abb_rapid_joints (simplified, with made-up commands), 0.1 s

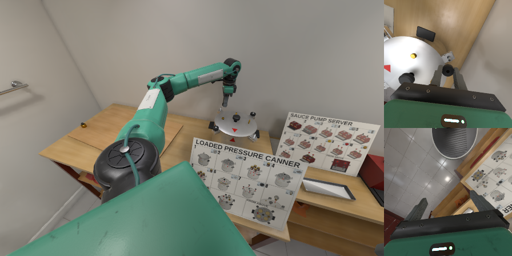R joints 106 44 -82 129 -69 97 -93, 397 -148 1146, 0 0 -100, 0 100 0, 110. L joints 86 63 -77 75 -94 99 152, 639 540 1049, 0 0 -100, 64 76 0, 28. Torso joints 655. Base. Head 57 41. Camera 101 72 1453, 40 63 -66, 84 -54 0
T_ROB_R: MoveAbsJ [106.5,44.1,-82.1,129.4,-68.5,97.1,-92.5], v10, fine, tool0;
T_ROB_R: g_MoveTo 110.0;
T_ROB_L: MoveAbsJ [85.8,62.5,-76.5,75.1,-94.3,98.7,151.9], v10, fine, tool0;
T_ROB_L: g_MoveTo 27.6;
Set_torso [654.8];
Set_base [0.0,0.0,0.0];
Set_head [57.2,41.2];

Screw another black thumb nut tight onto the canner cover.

T_ROB_R: MoveAbsJ [106.4,44.1,-82.1,129.4,-68.6,97.1,-92.6], v10, fine, tool0;
T_ROB_L: MoveAbsJ [85.8,62.5,-76.5,74.9,-94.3,98.7,152.2], v20, fine, tool0;
T_ROB_L: g_MoveTo 0.0;
Set_base [0.1,-0.2,0.0];
Set_head [57.1,41.2];
